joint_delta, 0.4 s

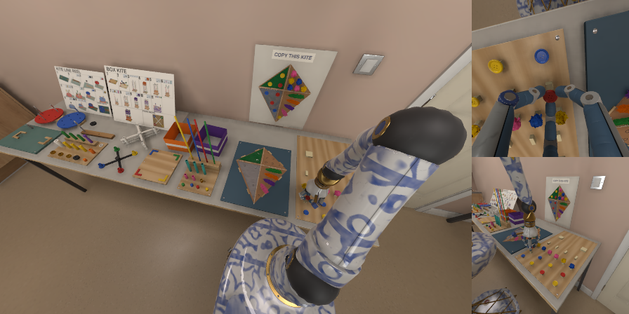R joints 17 30 1 131 -1 20 -63, 388 -92 795, 0 0 -100, 66 75 0, 20, tips 0 -18 147, 15 9 146, -16 10 147. Torso joints 503. Base. Camera 12 170 1519, 58 15 -80, 25 -97 0

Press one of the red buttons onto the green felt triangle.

R399490480458525552561485t500505498i494497497m506496497 B500500500
